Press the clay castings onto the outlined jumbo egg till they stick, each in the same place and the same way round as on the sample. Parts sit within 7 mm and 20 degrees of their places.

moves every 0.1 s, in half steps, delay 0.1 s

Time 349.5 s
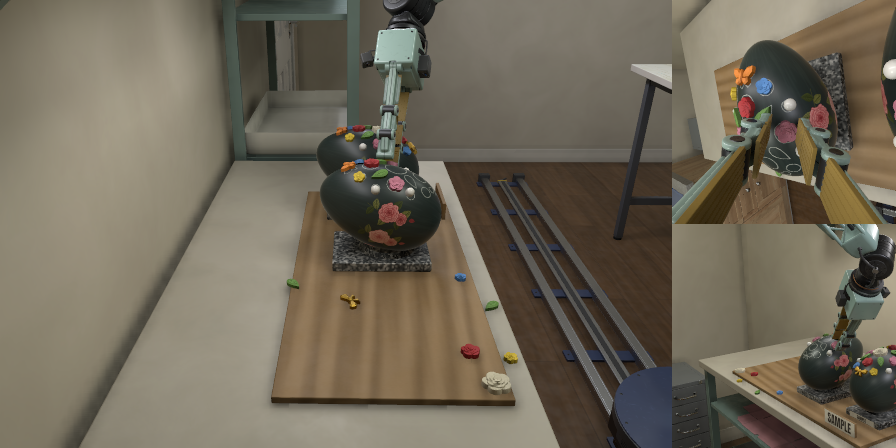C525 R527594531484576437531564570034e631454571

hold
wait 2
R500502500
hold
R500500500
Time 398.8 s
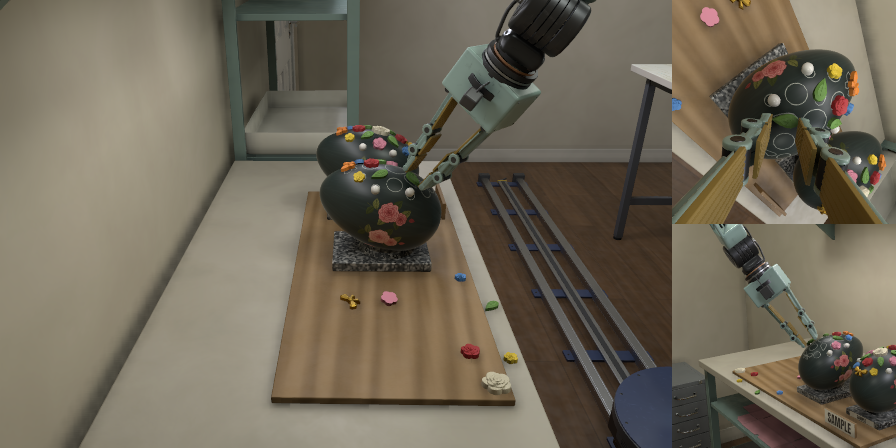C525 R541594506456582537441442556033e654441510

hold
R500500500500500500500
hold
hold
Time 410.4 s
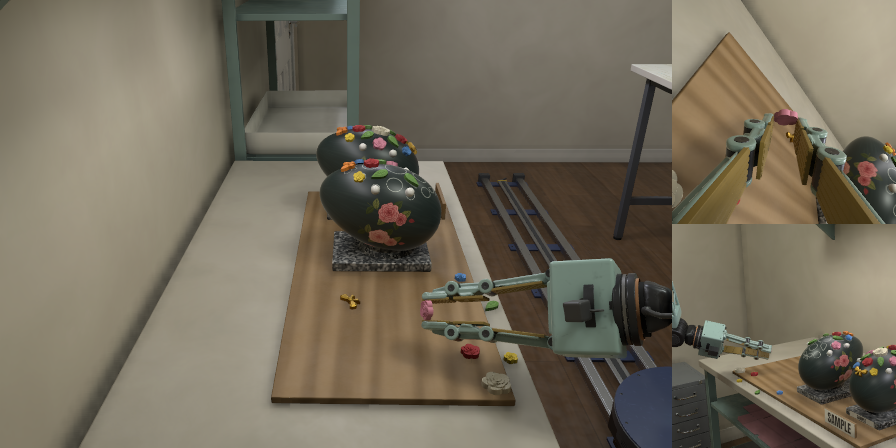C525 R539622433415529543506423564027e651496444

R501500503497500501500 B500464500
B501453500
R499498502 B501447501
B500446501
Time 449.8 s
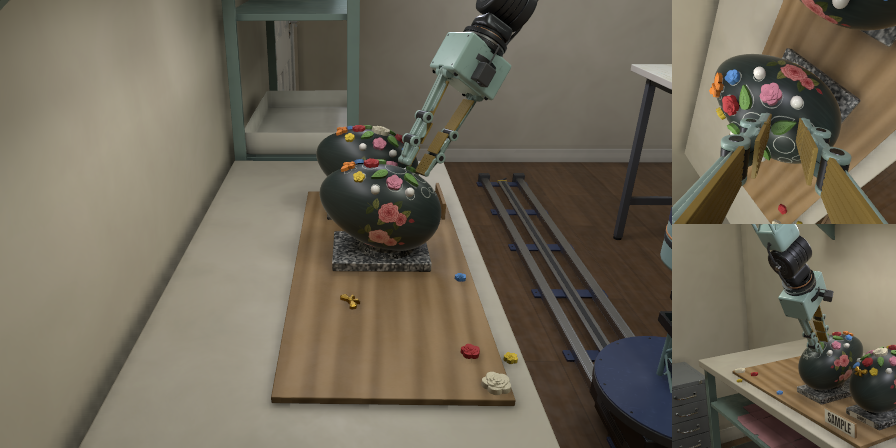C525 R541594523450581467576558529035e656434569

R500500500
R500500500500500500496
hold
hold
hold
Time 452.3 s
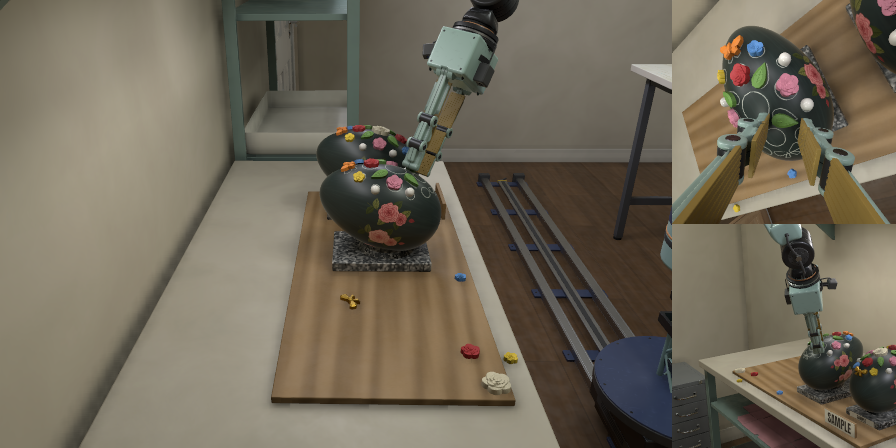C525 R542594522460586469552549570040e654436568

hold
R500500500
hold
R500500500500500500494
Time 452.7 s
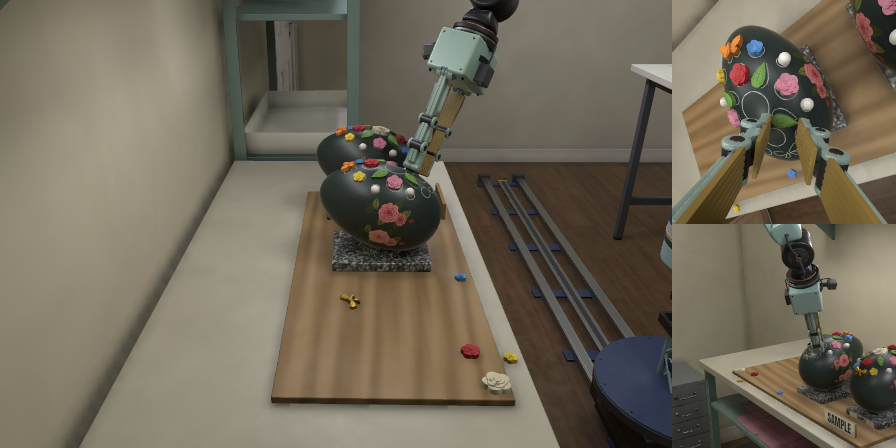C525 R542595522460586469552549570033e654436568

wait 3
R500498500
hold
R499496502
R501494503
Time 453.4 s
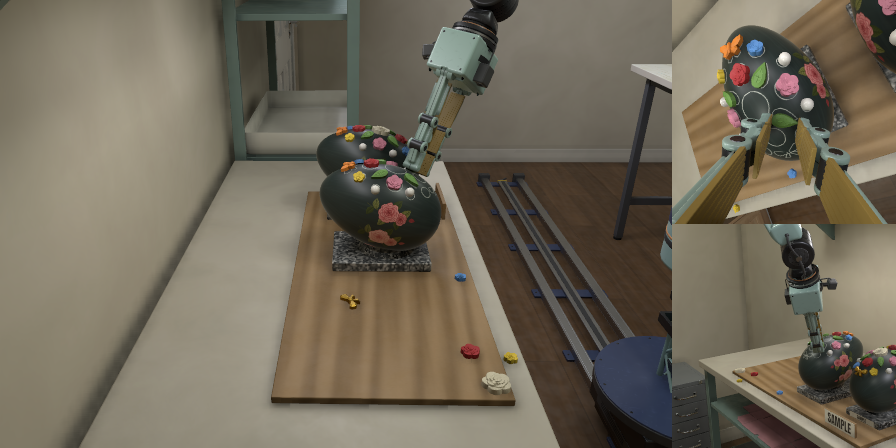C525 R542594522460586469552549570033e654436568

R501494503
R501496503496508500500
R499498502488516500500
R499500502486520501500
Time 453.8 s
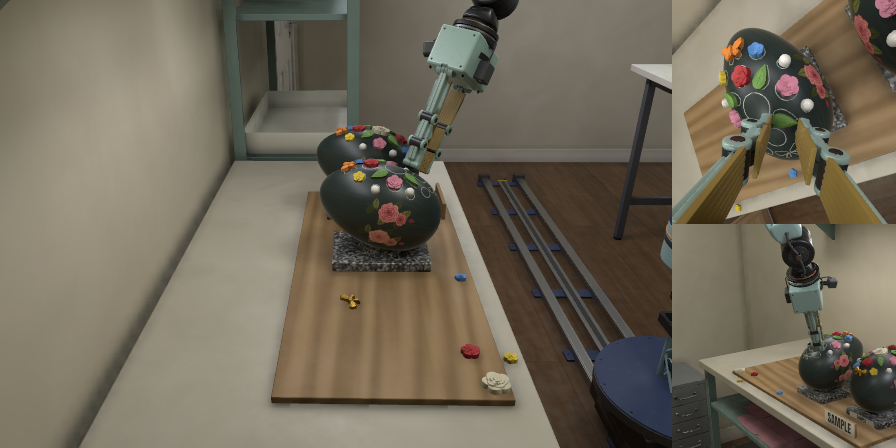C525 R542594522459586469555551567033e655435569

R499500502484522500500
R498498503484522500500
R500498504487520499500
R499498502491512499500
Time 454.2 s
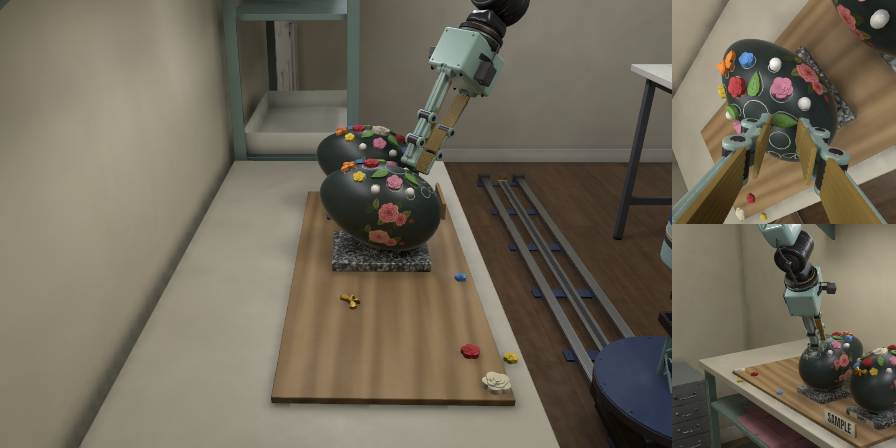C525 R542593523453582466564558551033e656434570

hold
hold
hold
R501502498500498500500
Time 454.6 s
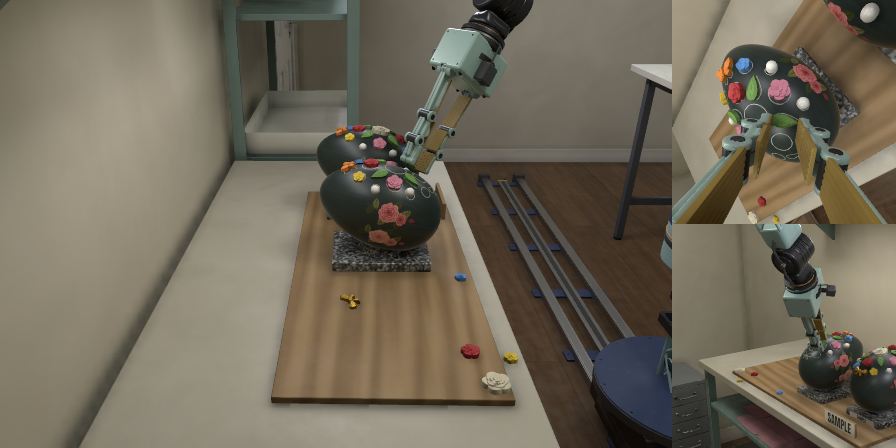C525 R541593523452581465566559547033e655434570

R499506497
hold
R498502499500500500510
R500500500
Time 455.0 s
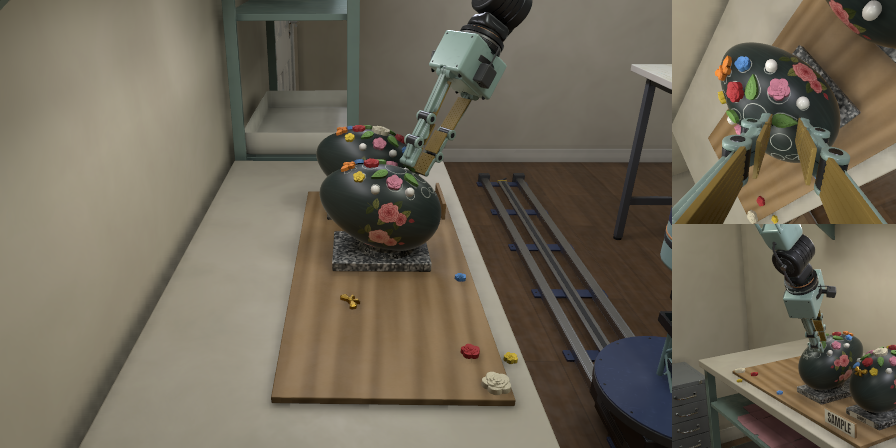C525 R541594523453581465566559547033e655435570

hold
hold
hold
R500500500502500501492
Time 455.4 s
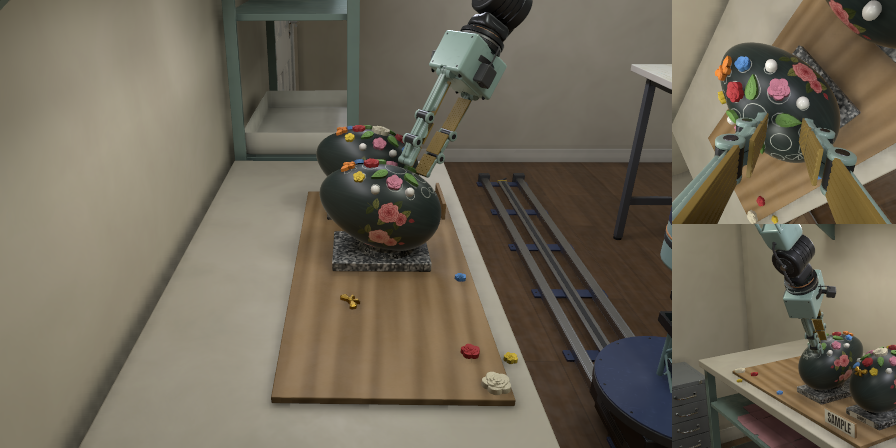C525 R541594523453581465566559547043e655435570

R500500500502500501487
R501500498500500500500
hold
R500500500
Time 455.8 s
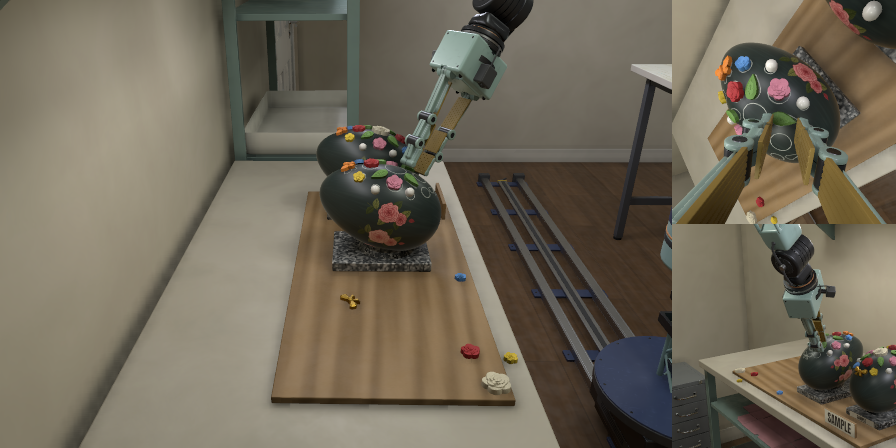C525 R541594522453581465565559548030e655435570

hold
hold
hold
R498502499
hold
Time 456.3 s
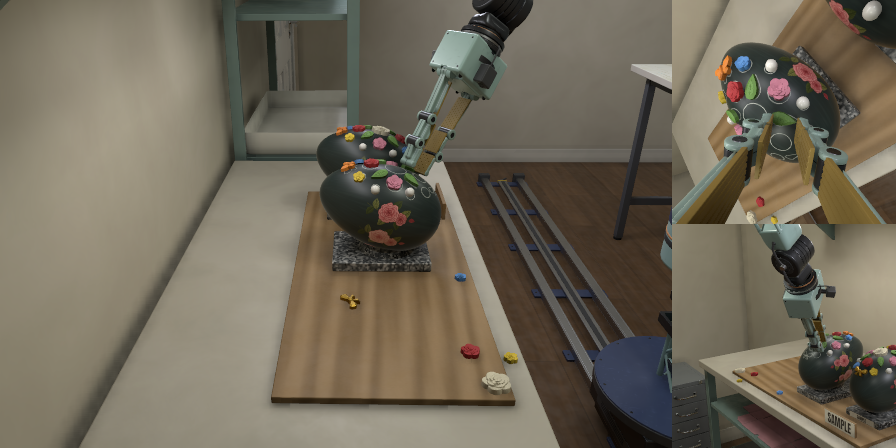C525 R541594522453581465565559548030e655435570

hold
R498502499500500500492
hold
hold
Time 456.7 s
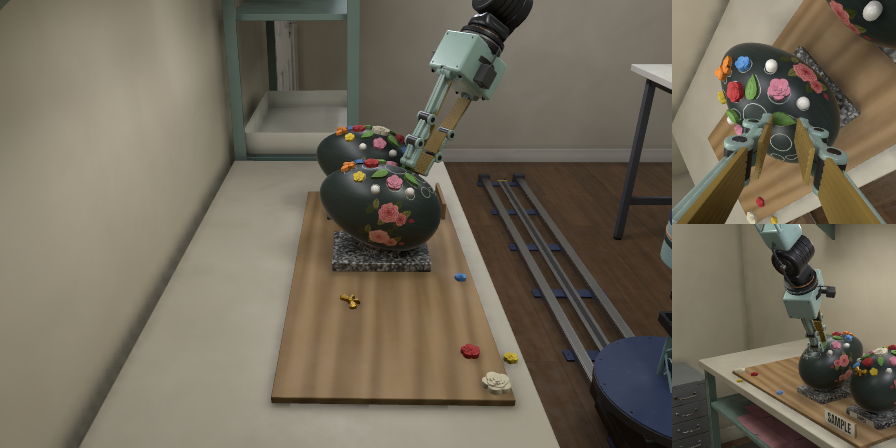C525 R541594522453581465565559548030e655435570

hold
R498504499
R498506499500500500503
hold
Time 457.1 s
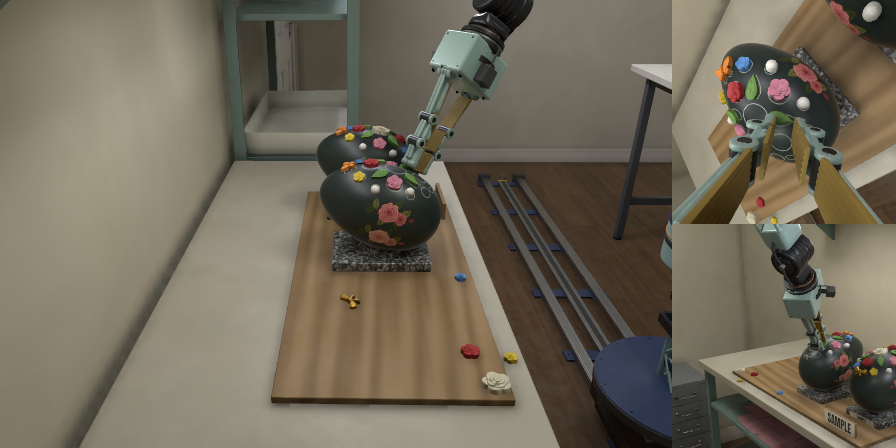C525 R541594523452581465565559548022e655435570

hold
R499506497
hold
hold
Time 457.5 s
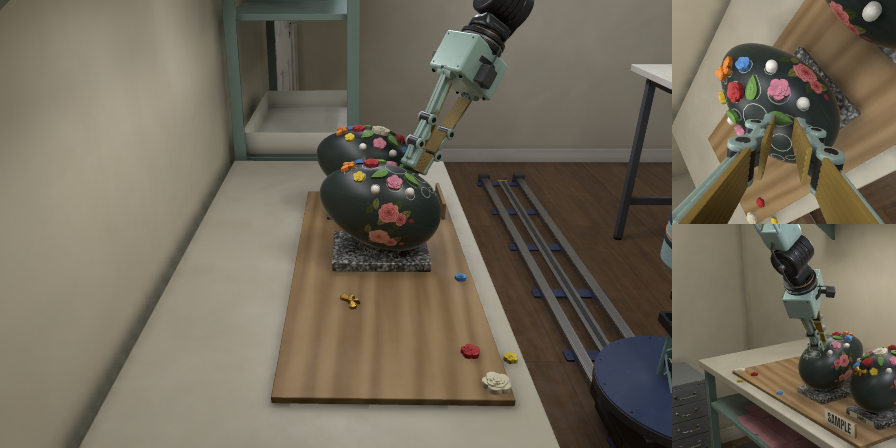C525 R541594523452581466565559548025e655435570

hold
R498504499
R500502500
hold
R500500500
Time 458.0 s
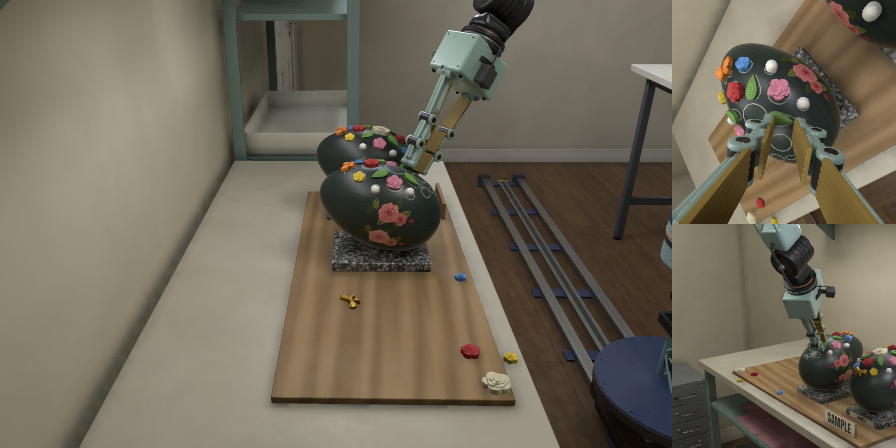C525 R541594523452581466565559548025e655435570

hold
R500500500501500498504
hold
R501500498
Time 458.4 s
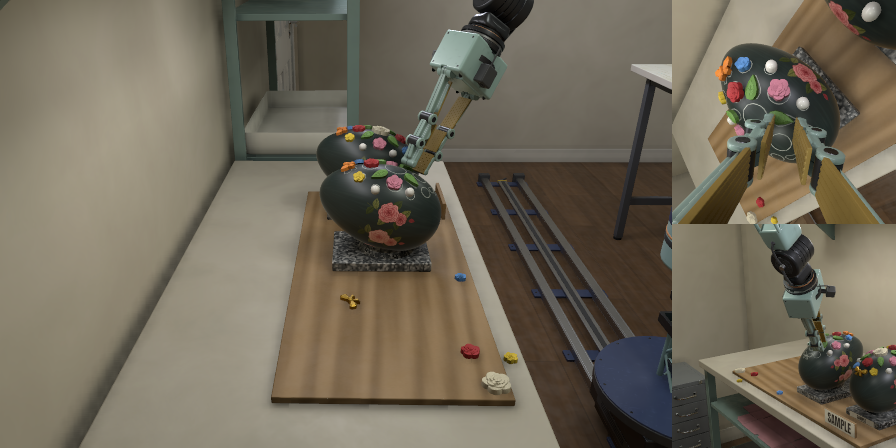C525 R541594523453581466566558548026e655435570

hold
R500500500
hold
hold
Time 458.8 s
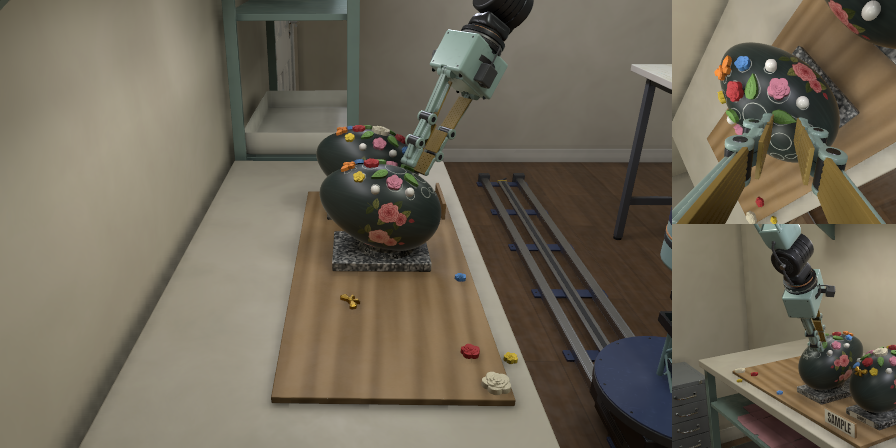C525 R541594523453581466566558548029e655435570

hold
hold
R499500502
hold
R499500502
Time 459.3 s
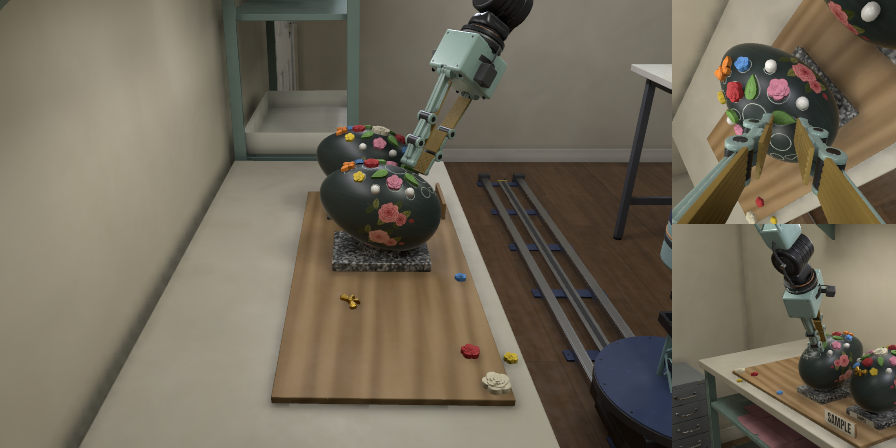C525 R541594523453581466566558548029e655435570

R497500501
hold
hold
hold
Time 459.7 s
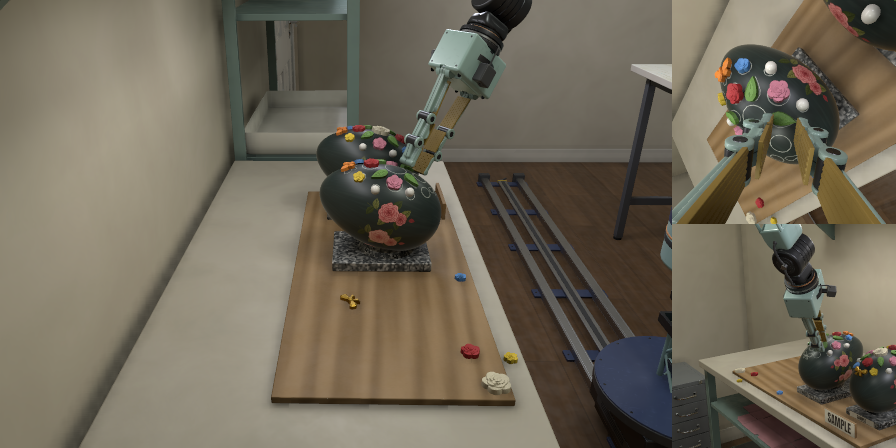C525 R541594523453581466566558548029e655435570

hold
hold
hold
hold
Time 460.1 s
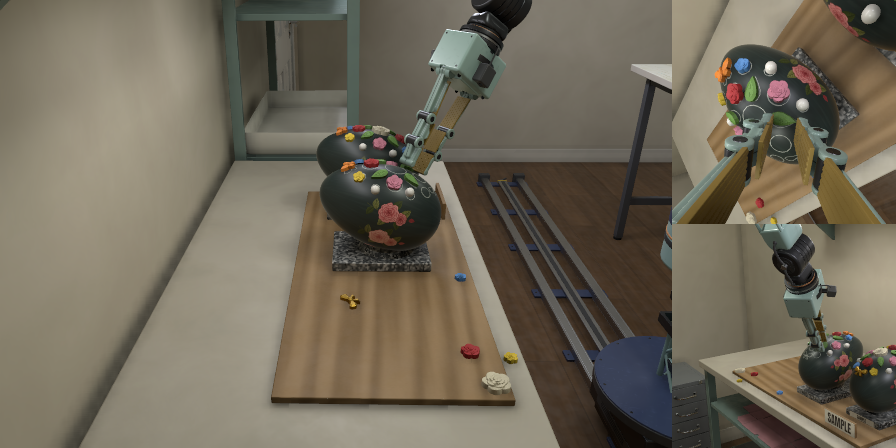C525 R541594523453581466566558548029e655435570

hold
R500500500496498502500
R500500500495498504494
R501500503497500505500
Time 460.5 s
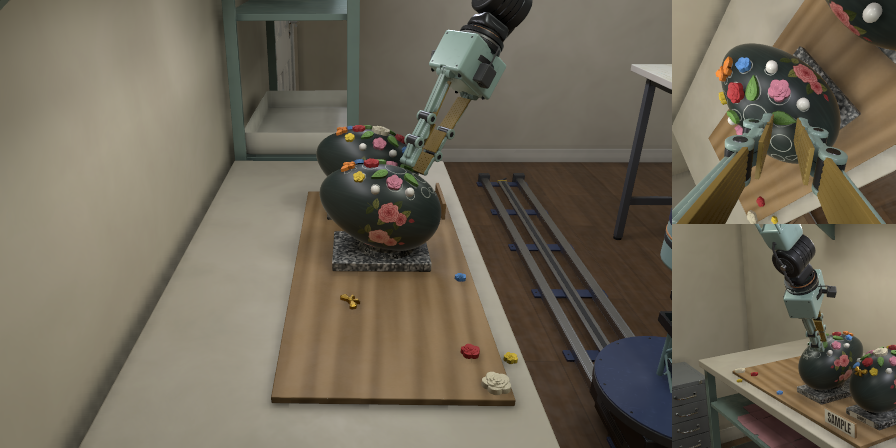C525 R541594523452580464564560547029e655435571

R502500501497500505500
hold
hold
hold
